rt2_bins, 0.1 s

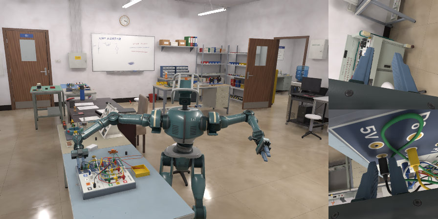R 335 -689 69, 64 36 -68, -49 87 0, 18. L 399 501 233, 94 0 -35, -35 -20 -92, 30. Base. Camera 1821 -38 846, -97 -6 -23, -7 100 2

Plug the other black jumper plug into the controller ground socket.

0 128 128 128 128 128 128 193 128 128 128 128 128 128 186 128 128 128
